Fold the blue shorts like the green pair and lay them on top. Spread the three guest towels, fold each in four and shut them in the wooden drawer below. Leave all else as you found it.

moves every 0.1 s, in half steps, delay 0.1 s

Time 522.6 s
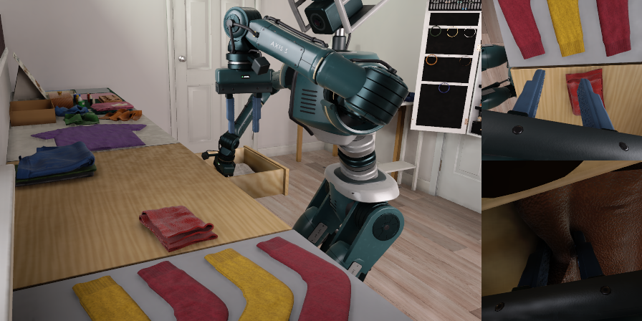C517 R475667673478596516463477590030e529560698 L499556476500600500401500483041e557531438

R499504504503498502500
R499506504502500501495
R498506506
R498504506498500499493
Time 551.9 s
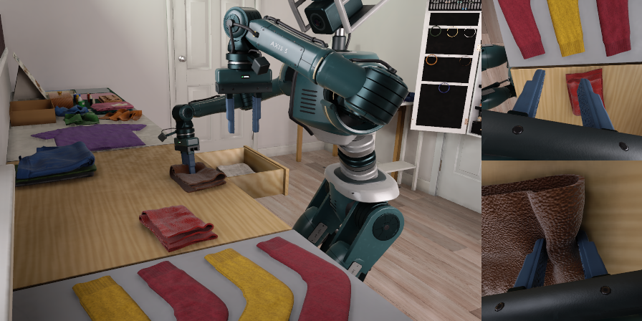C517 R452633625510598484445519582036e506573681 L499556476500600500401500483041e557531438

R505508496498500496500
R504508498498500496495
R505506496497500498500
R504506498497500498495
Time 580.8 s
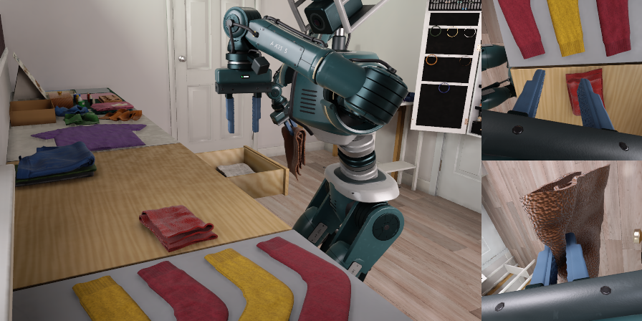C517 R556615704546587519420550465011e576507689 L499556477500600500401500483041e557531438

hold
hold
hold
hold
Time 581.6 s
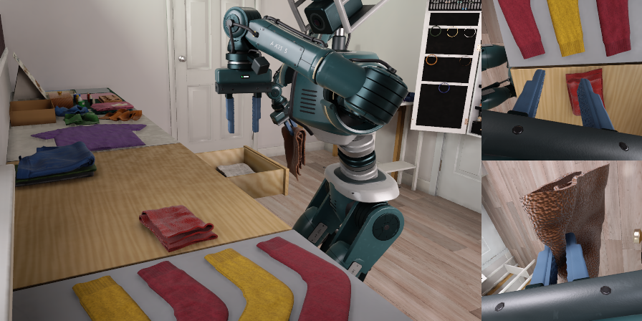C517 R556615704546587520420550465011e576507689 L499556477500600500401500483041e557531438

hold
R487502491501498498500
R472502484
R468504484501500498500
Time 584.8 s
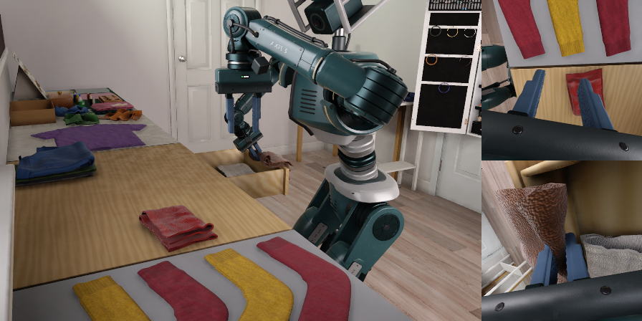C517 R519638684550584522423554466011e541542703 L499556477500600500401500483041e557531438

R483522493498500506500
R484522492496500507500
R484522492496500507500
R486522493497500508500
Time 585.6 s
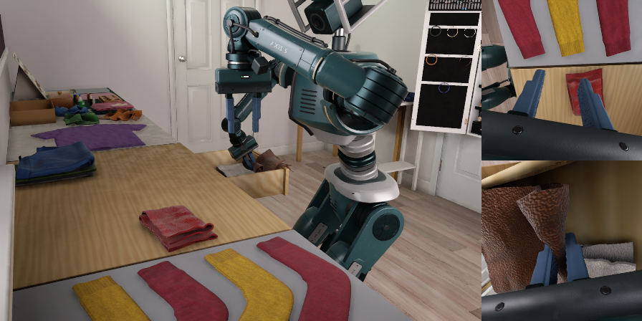C517 R512648681542589519419546464011e536548702 L499556477500600500401500483041e557531438

R487520494497500505500
R492512497498500503500
hold
hold
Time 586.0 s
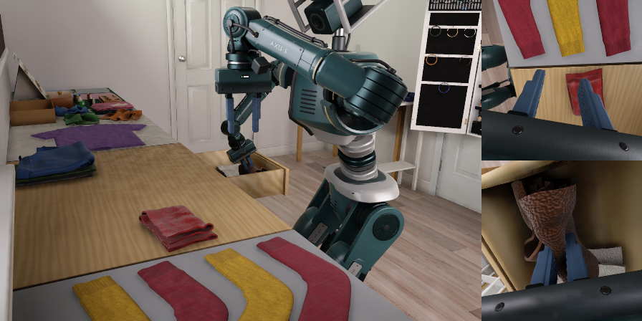C517 R510651680539591517417542464011e535550701 L499556477500600500401500483041e557531438

hold
hold
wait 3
R491506496497500505500
R480510494496500509500
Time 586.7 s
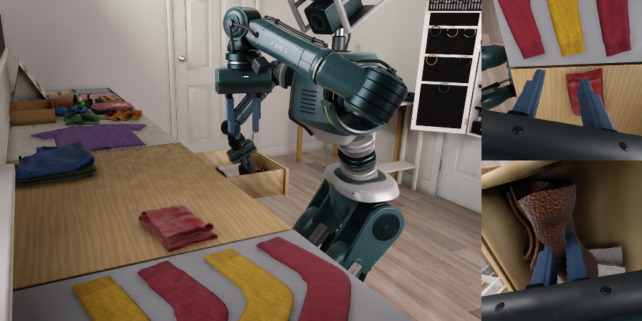C517 R510651680539591517417542464011e535550701 L499556477500600500401500483041e557531438

R477512492495500511500
R477514492495500511500
R478514493495500511500
R480512494495500511500
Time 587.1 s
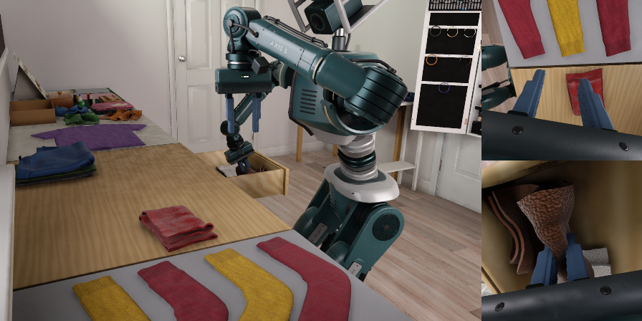C517 R505654678532594514414535462011e534551701 L499556477500600500401500483041e557531438

R481510492495500511500
R481510492495500511500
R481510492495500511500
R481510492496500509500
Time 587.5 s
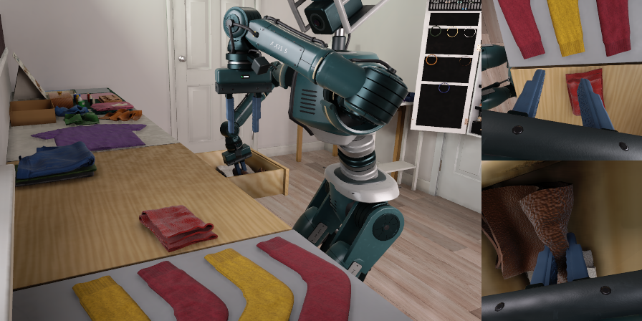C517 R501656676524596511412527461011e534552701 L499556477500600500401500483041e557531438

R480510494496500509500
R480510494496500509500
R483508493496500509500
R481508492495500511500
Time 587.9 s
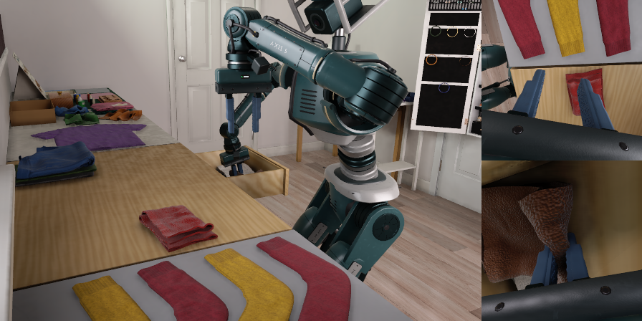C517 R497658675518598508410519461011e534553701 L499556477500600500401500483041e557531438

R481508492495500511500
R483508493496500509500
R483508493496500509500
R486506493496500509500
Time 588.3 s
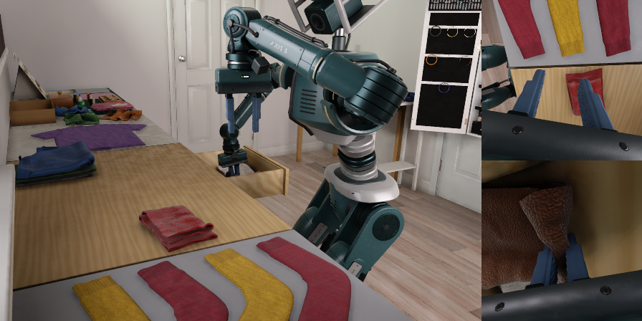C517 R493660673511599504409511461011e533553701 L499556477500600500401500483041e557531438

R492504497
hold
R500500500
hold
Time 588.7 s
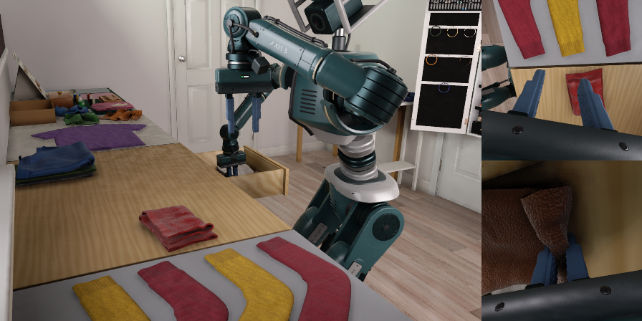C517 R491661672507600503408507460011e533554700 L499556477500600500401500483041e557531438

R500500500500500500510
R498500499499500502500
R497498498498500503510
R498498499
R497498498499500502512
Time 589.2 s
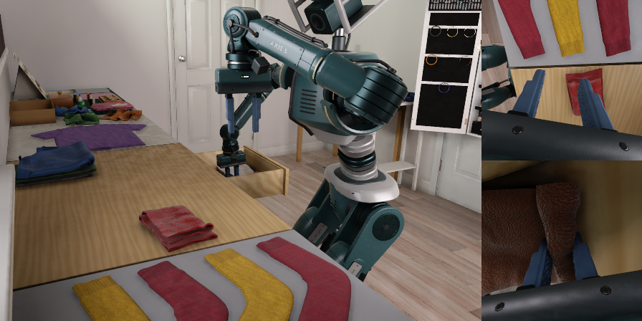C517 R490661672506600502408506460023e533554701 L499556477500600500401500483041e557531438

R495498497
R493498496499500504510
R492498494498500506500
R491498496496498509500
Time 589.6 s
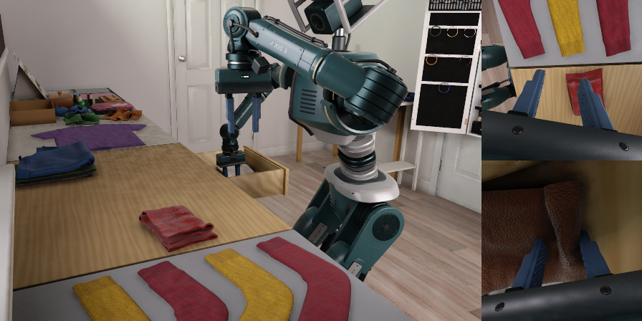C517 R489660671504600502408504460042e533553701 L499556477500600500401500483041e557531438

R487498494494498513500
R484498492492500516500
R479496491492500519500
R479496491492500519500
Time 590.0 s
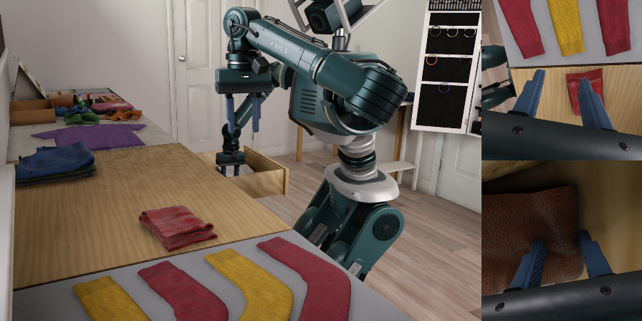C517 R486660670495600497409494460042e535552701 L499556477500600500401500483041e557531438

R482496491491500518500
R486494493493500517500
R491490496496500514500
R494488498497500508503
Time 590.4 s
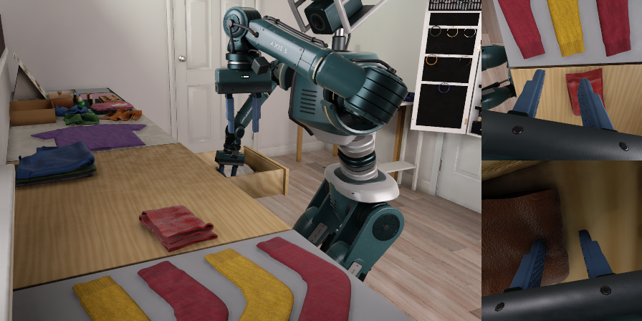C517 R482659668481598491410479461042e536550702 L499556477500600500401500483041e557531438

R498482499499500502500
R502472501499500497504
R503466502501500496500
R503466502502500497500
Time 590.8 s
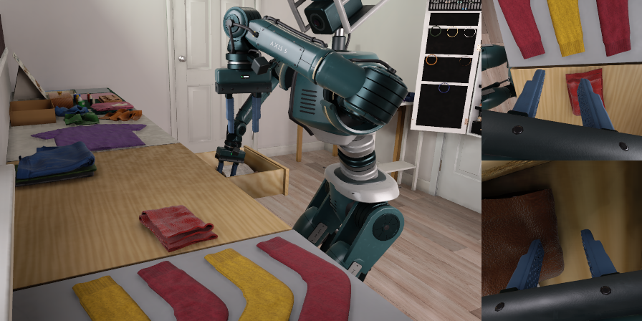C517 R482655668478597490411476461047e538546702 L499556477500600500401500483041e557531438

R505466503503500495500
R508466503502502494503
R508466506503502492500
R511468509503502492500
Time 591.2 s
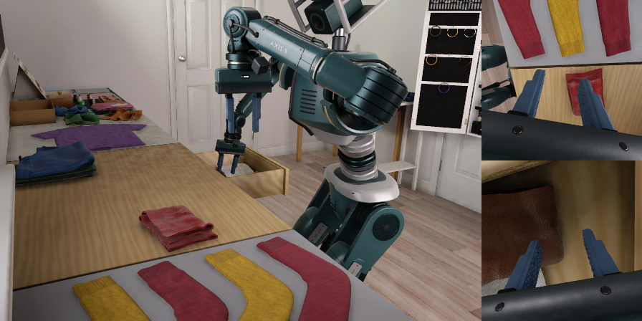C517 R483647669482598492410480462050e541542702 L499556477500600500401500483041e557531438

R514470512503504492500e522486503
R517468514503504492503e523484501
R520466518503504492500
R523468520504504491500
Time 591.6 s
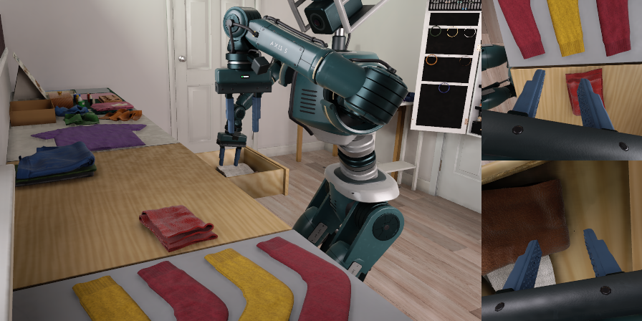C517 R486640671487599494408486463053e545538703 L499556477500600500401500483041e557531438

R523468520503504492500
R525468524503504492503
R528466526503502492500
R528464526503502492500
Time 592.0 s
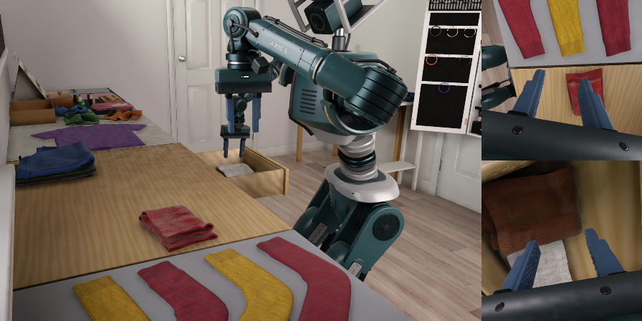C517 R491632676493600497406493466056e550532702 L499556477500600500401500483041e557531438

R530466527503504492500
R530468527503504492500
R520480518502502494500
R506494506501500498503
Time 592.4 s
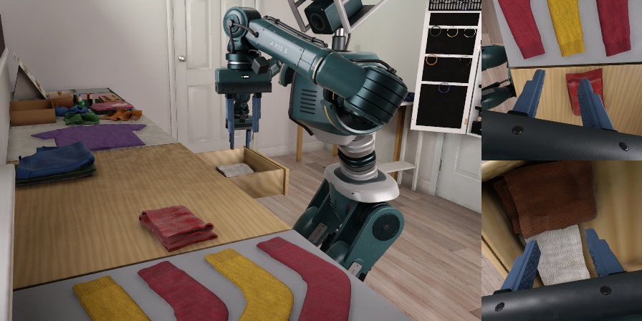C517 R498625682499600499405499468056e557525701 L499556477500600500401500483041e557531438

hold
hold
hold
hold
R488482485500510500500
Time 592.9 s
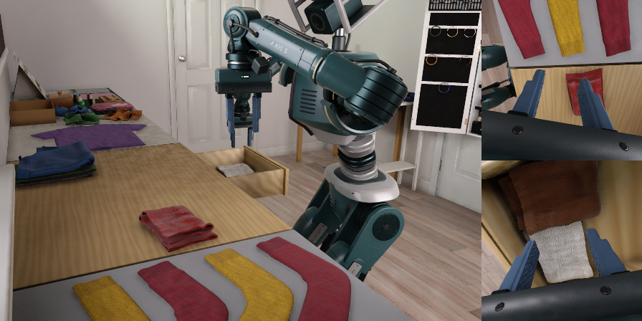C517 R499624683500600500405500468059e557524700 L499556477500600500401500483041e557531438

R475462472500522500500
R471456464500524500500
R470460461501524498500
R471464457500524500500
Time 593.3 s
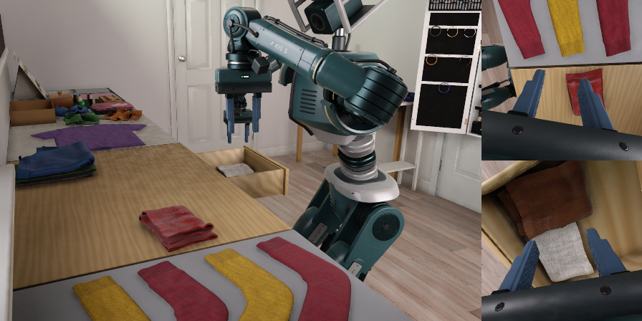C517 R495617678500600500402500480059e556525701 L499556476500600500401500483041e557531438

R472468455500524500500
R471474452500524500500
R471482450500524500500
R469488446500522500500
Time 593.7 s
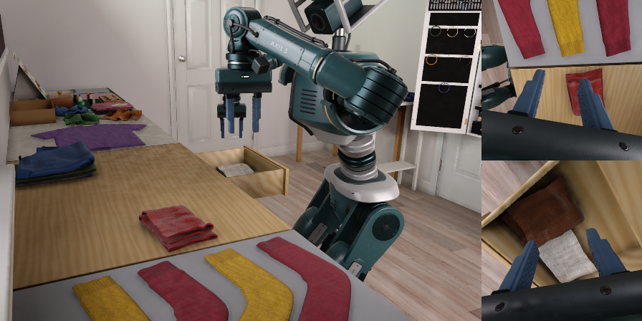C517 R489610668500600500400500498059e551530702 L499556477500600500401500483041e557531438

R469492441498520499500
R469492434498520499500
R470492430500520500503
R469494424500520500500
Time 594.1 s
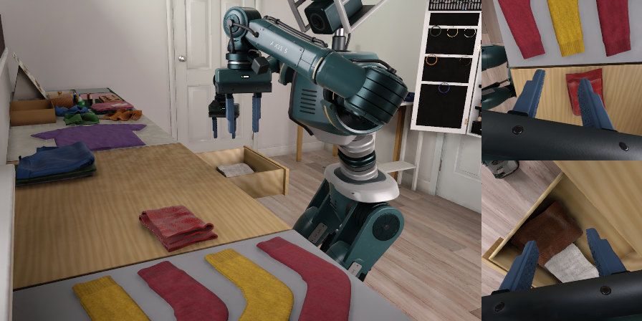C517 R482608655501600499401501514059e539541702 L499556477500600500401500483041e557531438

R468494421498520499500
R468494417499520497500e416562464
R470494415499520497500
R469496413500520500500
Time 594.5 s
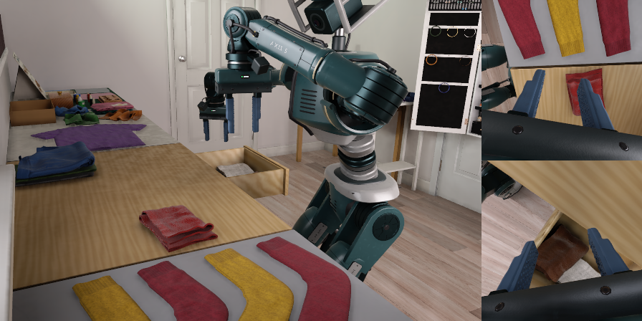C517 R476606637503600499404503529062e522556696 L499556477500600500401500483041e557531438

R471498414500520500500
R471496414498518499500
R471496414498520499500e432520436
R474498416498520499500e436502437
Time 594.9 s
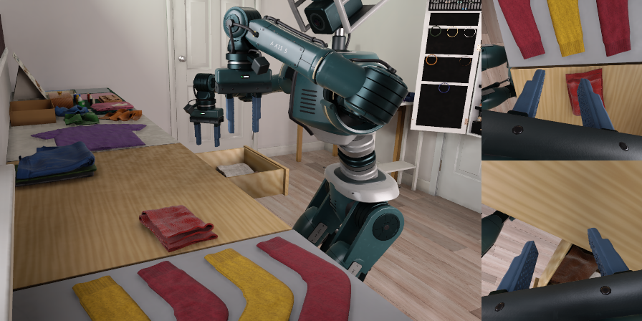C517 R469605618504600498410504543062e504567683 L499556477500600500401500483041e557531438

R475498419498520499500e441488440
R475500421498520499500e449490440
R477500425498518499500
R479500426498514499500
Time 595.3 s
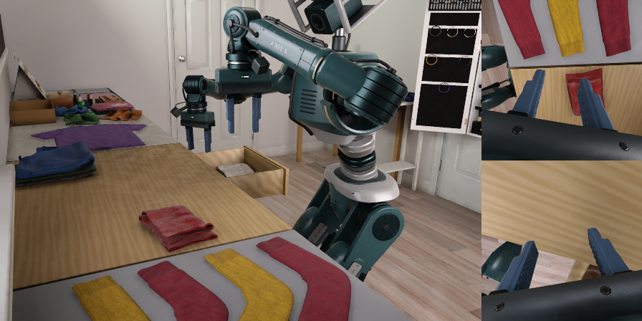C517 R464604600505600498417505556062e491566669 L499556477500600500401500483041e557531438

R479502426498512499500e464496438
R479504426497510501500e466482442
R480504425497510501500
R482504426498510499500
